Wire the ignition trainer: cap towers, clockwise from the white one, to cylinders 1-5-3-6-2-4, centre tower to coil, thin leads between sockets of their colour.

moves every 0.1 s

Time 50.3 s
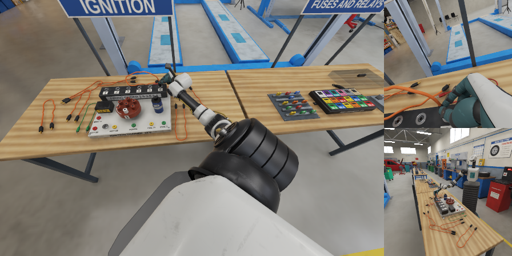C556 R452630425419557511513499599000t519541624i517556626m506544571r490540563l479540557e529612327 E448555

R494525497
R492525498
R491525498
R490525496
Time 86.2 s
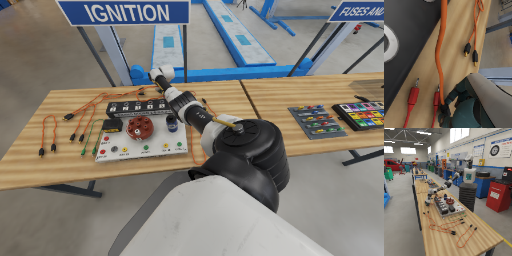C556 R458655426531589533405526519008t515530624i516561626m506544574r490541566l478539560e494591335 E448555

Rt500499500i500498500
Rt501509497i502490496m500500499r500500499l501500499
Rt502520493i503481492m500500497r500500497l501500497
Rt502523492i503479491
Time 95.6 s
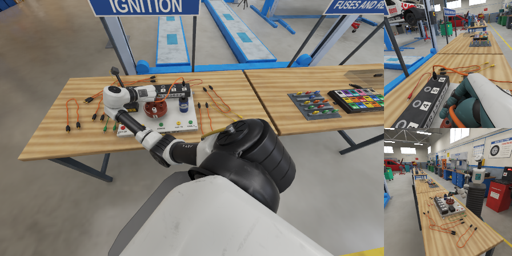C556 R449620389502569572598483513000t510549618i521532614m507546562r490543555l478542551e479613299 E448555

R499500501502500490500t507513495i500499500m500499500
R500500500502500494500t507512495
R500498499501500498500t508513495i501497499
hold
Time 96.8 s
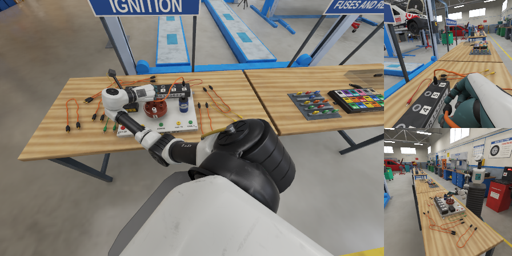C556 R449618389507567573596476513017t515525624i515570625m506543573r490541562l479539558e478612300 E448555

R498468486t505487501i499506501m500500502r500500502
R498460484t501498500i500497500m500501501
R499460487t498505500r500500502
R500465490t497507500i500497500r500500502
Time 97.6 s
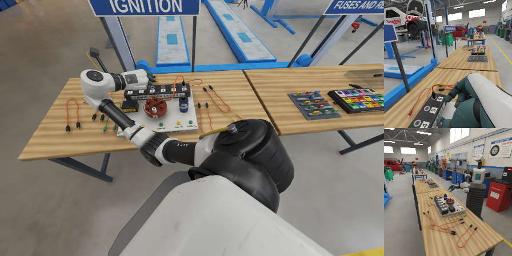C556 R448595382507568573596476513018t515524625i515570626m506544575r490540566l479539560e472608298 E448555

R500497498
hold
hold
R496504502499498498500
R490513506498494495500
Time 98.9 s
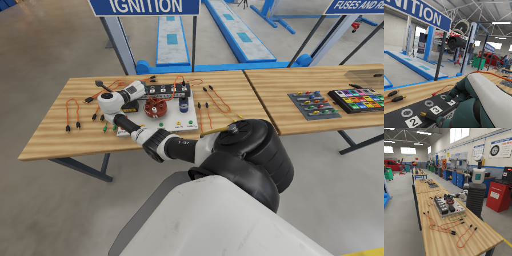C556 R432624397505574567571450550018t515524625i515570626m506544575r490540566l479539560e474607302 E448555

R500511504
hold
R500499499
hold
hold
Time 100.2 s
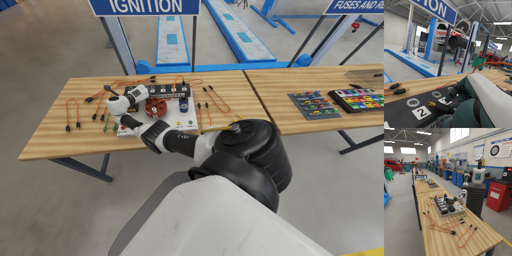C556 R432635404506575566570450551018t515524625i515570626m506544575r490540566l479539560e472602308 E448555

R500502501
hold
R501498499
hold
Rt500503500i500497500
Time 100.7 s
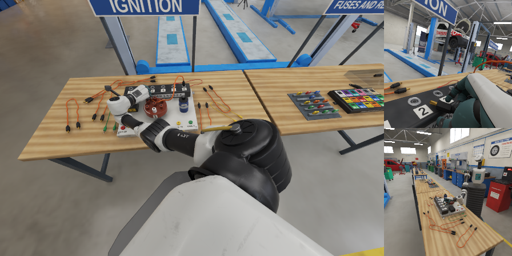C556 R432636404506575566570450551018t515524625i515570626m506544575r490540566l479539560e472601309 E448555

Rt500506500i500493500
R500499498t500506500
Rt500506500i501493500
Rt500506499i500498499
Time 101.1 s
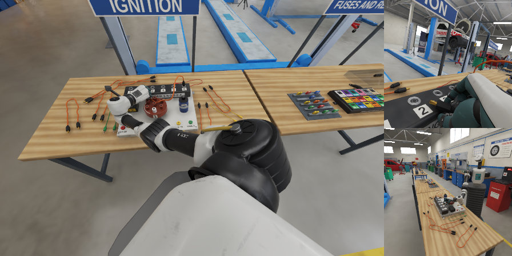C556 R432637404506575566570450551009t515530625i515563626m506544575r490540566l479539560e472601309 E448555

Rt500506499
Rt500505500
Rt500504499i501494499m500500499
Rt501510496i502485496m500500497r500501498l501501498
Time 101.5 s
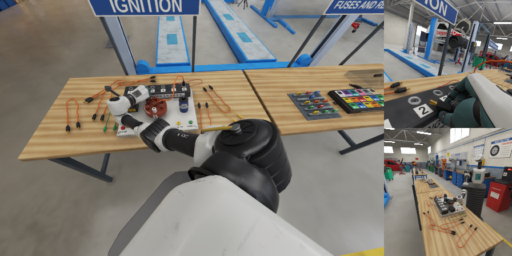C556 R432637404506575566570450551004t515535625i515563625m506544575r490540566l479539560e472601309 E448555

R501498499t501512495i502483495r500500497
Rt501514495i502485495m500500497l501500497
Ri502487496m500500497r500500497l500500497
Rm500500497r500500497
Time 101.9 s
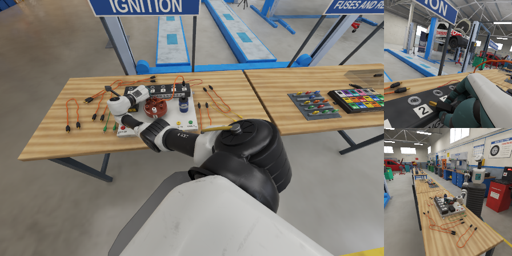C556 R432637404506575566570450551002t515534624i516559625m506544571r491540563l479539557e472601309 E448555

Rm500500497l500500498
Rm500500497r500500497l501501498
hold
R501494498t502520493i503482493m500500497r500501497l500501498
R501488498t503522492i504480492m500500497l500500498
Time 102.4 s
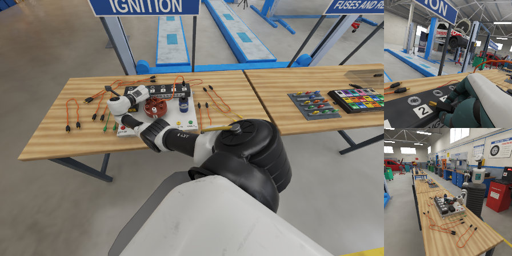C556 R432636404506575566570450551002t515535624i516559625m506544567r491540559l479540553e472601308 E448555

R500483498499500499500r499501498l500500498
R500479499498499498500i504479491m500500497l500501498
R500478499495497494500
R500479499491496488500m500501498r500501499
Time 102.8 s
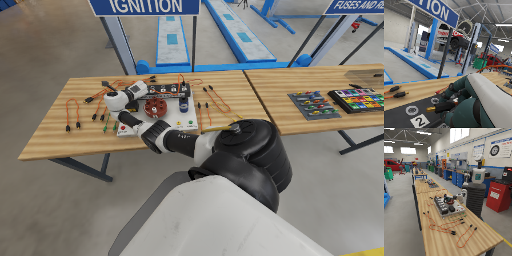C556 R432630404507576564568450553000t514537623i527556625m506545564r490541557l479541551e473602308 E448555

R502480497487494483500t507514495i490487494
R506480493484493480500t508509497i492489495r500502499
R510482489483492478500t510509497
R510481488482492476500t505513494
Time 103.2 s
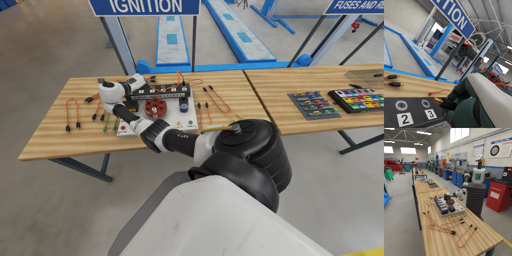C556 R435622402525585547546447571000t512542622i517551623m506545562r490543556l478542551e472601308 E448555

R511482487481491475500t506518492i503485493
R511482487480491475500t505516493i502487494
R511483487480491475500t505511497i501491497
R511483487480491475500
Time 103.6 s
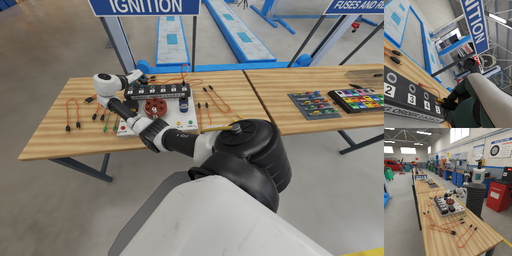C556 R441615396551582528518459589000t511543621i517551623m506545562r490543556l478542551e471600308 E448555

R511483486480491475500i502490496
R511484486480492475500t506512495i502488495
R509493489482492476500
R505506493483492479500
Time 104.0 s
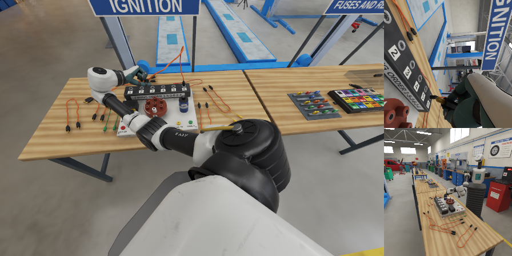C556 R446609391572567515498480598000t511543622i517551624m506545562r490543556l478542551e469598309 E448555

R502514496487494483500t506512496
R500515498492496489500i502489496
R500515499495498494500
R500514499t507513495
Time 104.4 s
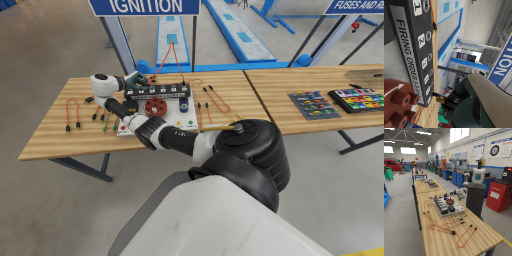C556 R447616390585552511487500599000t511544622i517551624m506545562r490543556l478542551e469597309 E448555

R501509499
Ri502488495
R500499498
R500498498
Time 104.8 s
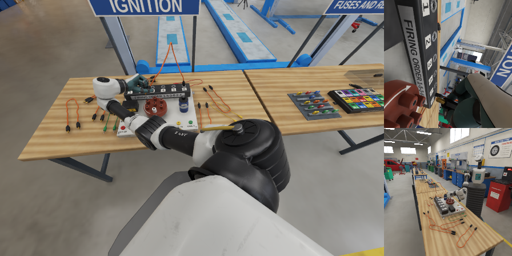C556 R447619390585552511487500599000t511544622i518552624m506545562r490543556l478542551e469597309 E448555

Rt506513495
Rt504509497i500492497
R500497499t501502499i500498499
R500496499t500498500i500502500
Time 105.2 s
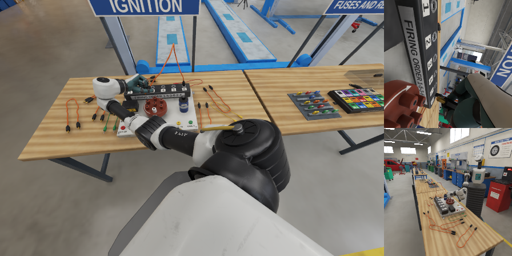C556 R447619390585552511487500599000t511543622i517552624m506545562r490543556l478542551e469597309 E448555

Rt500496500i500503500
R499494498t501493500i500507500m500500501r500499501l500500501
R493485498t503486502i499515501m500499505r500498504l500499503
R487475497t503486502i498513501m500498507l501497504
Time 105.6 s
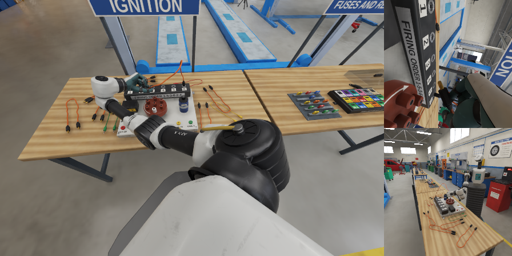C556 R446616390585552511487500599002t512536622i517560624m506545564r490542557l478541552e468595309 E448555

R485466496t503489502m500497506r500499507l501498505
R486462496m500499507r500499505l500499503
R489464497i499501500m500500502r500500504l500500502
R492470497t500498500m500500502r500500502l500500502
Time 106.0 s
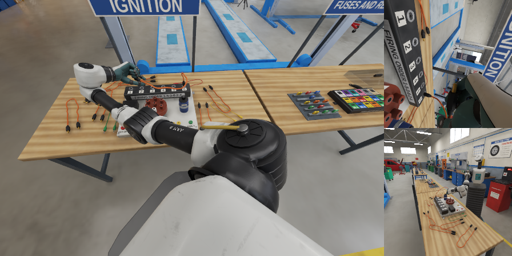C556 R440602389585552511487500599016t515525624i515568625m506543572r490540564l478539556e463587310 E448555

R495477498t500499500m500501502r500500502
R497482498m500500502l500500502
hold
R500496498m500500501r500500501
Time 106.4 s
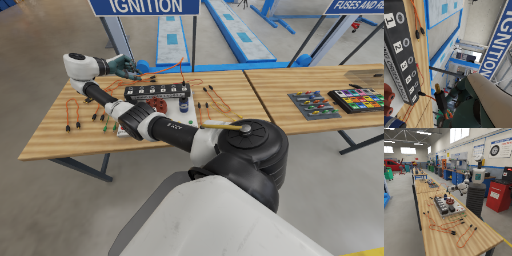C556 R438595389585552511487500599017t515524624i515569625m506543573r490540565l478539559e461583311 E448555

Rl501500501
hold
hold
hold
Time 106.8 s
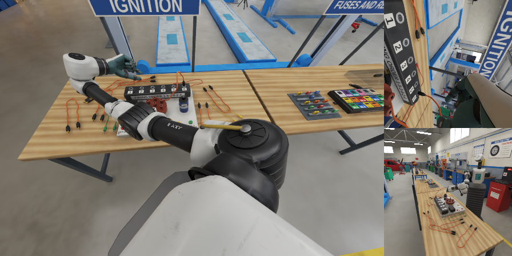C556 R438595389585552511487500599017t515524624i515569625m507543574r490540566l479539559e461583311 E448555

hold
hold
hold
hold
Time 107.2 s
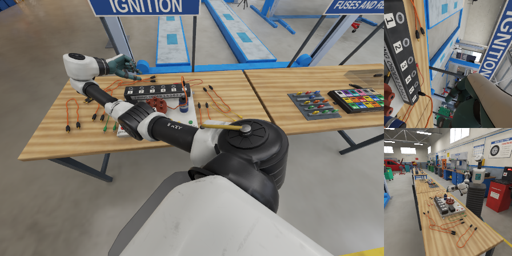C556 R438595389585552511487500599017t515524624i515569625m507543574r490541566l479539560e461583311 E448555

hold
hold
R502497500t500499500i500502500
R509493505502498500500t500487500i500514500
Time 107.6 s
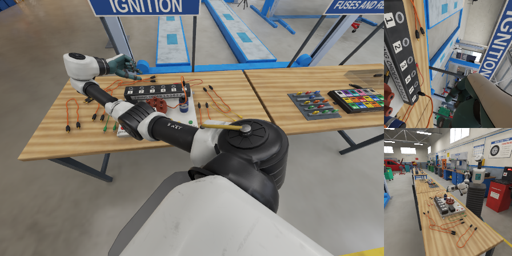C556 R439595389585552511487500599018t515524624i515570625m507543574r490541566l479539560e461583311 E448555

R517488511504495499500
R527482517507493498500t500489500
R533477522508492498500
R538474526509490499500
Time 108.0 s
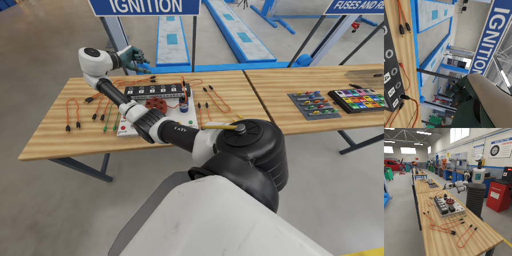C556 R450587399584548526476491597037t515511624i515582625m506543574r490541566l479539560e468592313 E448555

R541472528510489498500
R544472526511489498500
R546473523511489498500
R550475516511490498500
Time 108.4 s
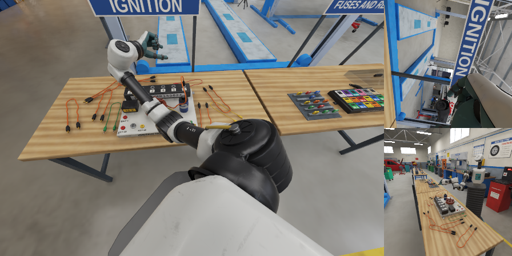C556 R469576411579541546460477589037t515511624i515583625m506543574r490541566l479539560e483602319 E448555

R554478507511490498500
R554485490510489498500
R550493474510489498500
R538508460511489498500
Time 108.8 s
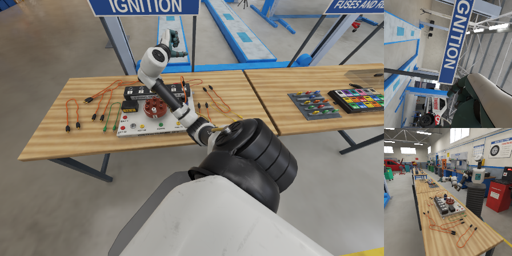C556 R490572406571530564446465577037t515511624i515583625m506543574r490541566l479539560e511613321 E448555

R525522454511490498500
R512535453510490498500
R502541456510490499500
R495545459510490499500
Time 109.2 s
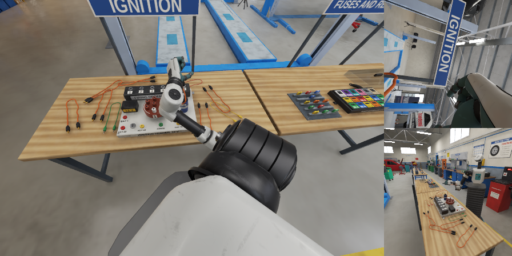C556 R494584390561519577435458563037t515511624i515583625m506543574r490541566l479539560e540624305 E448555

R491547461510490499500
R488548463510490498500
R485550464511489498500
R484550466511489499500
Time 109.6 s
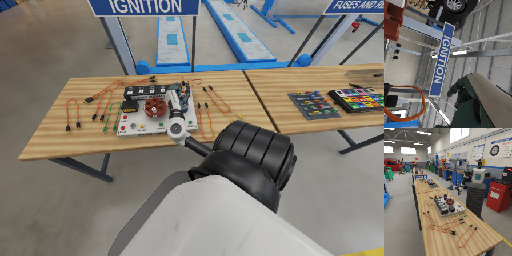C556 R489607373547503588424450542037t515511624i515583625m506543574r490541566l479539560e552627284 E448555

R484550467510489499500
R484547468509490498500
R486543471508490498500
R488535476507492499500
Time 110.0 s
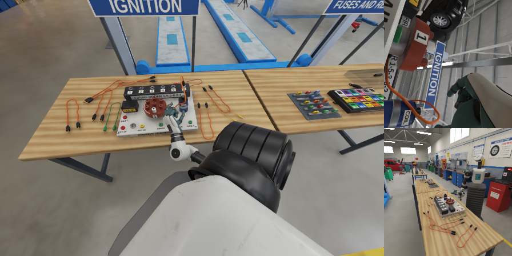C556 R484623362535492593419448526037t515511624i515583625m506543574r490541566l479539560e555627272 E448555

R490527482505494499500
R491520486504495499500
R494514490503496500500
R496508494
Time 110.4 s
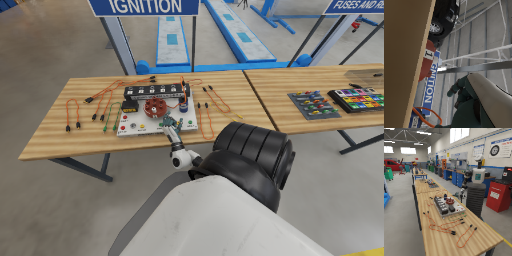C556 R480633355528485595417447516037t515511624i515583625m506543574r490541566l479539560e554627269 E448555

hold
hold
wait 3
R498499501
hold
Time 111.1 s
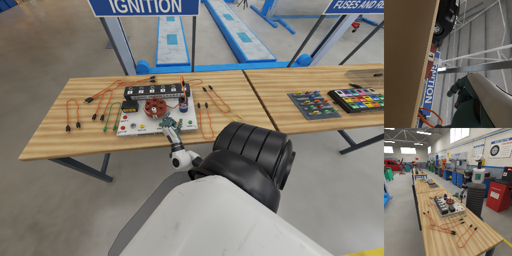C556 R480633355528485595417447516037t515511624i515583625m506543574r490541566l479539560e554627269 E448555

hold
hold
R499497500
R499490500e500492501
R499482500e500483501
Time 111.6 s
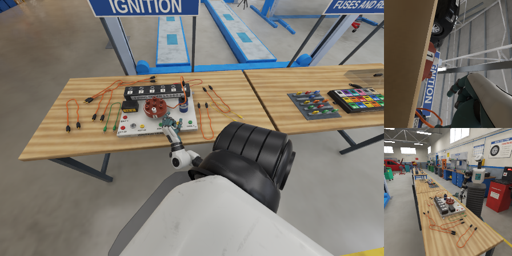C556 R480633356528485595417447516037t515511624i515583625m506543574r490541566l479539560e554627269 E448555

R499475499e500477501
R499473499e501477500
R499474499e501478500
R499478500e501479501
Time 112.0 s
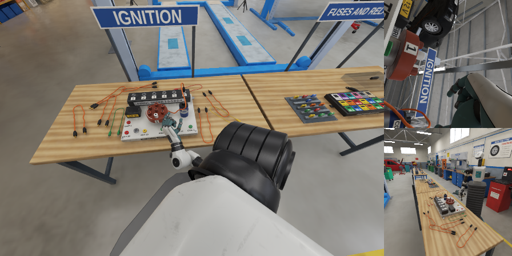C555 R478631357528485595417447516037t515511624i515583625m506543574r490541566l479539560e552628270 E448555

R499481500e500479501
R499480500e500479501
R499480499e500479501
R499484499e499480501
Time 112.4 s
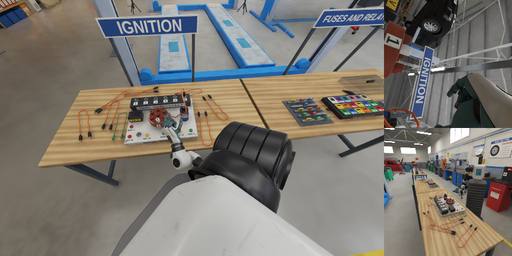C555 R477632358528485595417447516037t515511624i515583625m506543574r490541566l479539560e551628271 E448555

R499490499e498484501
hold
hold
hold
